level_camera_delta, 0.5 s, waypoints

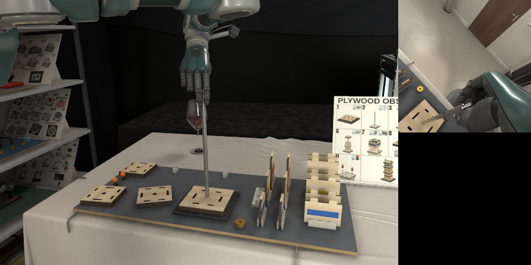R 3 165 860, 0 100 0, -8 0 -100, 14, tips 15 32 124, 24 61 125, 6 61 125, -10 40 66, -21 39 60. Base. Camera 498, -1 29 96, 100 5 0

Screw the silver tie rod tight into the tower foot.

R500500500500490500497t500502500i500497500m500497500r500500500l500500500 B500500500
